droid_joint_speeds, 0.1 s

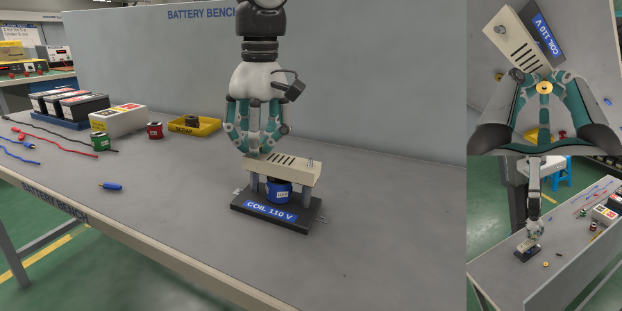R joints 40 44 96 0 41 -138, 491 -365 938, 0 1 -100, -12 99 1, 24, tips 0 -20 146, 19 -6 147, 13 16 146, -12 17 146, -20 -6 147. Torso joints 776. Base. Camera 95 -588 1128, 74 52 -42, 57 -82 -1

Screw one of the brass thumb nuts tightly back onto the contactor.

[0.00, -0.03, 0.09, 0.02, -0.14, 1.94, 0.95, 0.000, 0.022, -0.010, -0.026, 0.012, -0.018, -0.014, -0.017, -0.017, 0.015, -0.019, -0.017, 0.035, 0.011, -0.027, 0.000, 0.000, 0.000, 0.00]
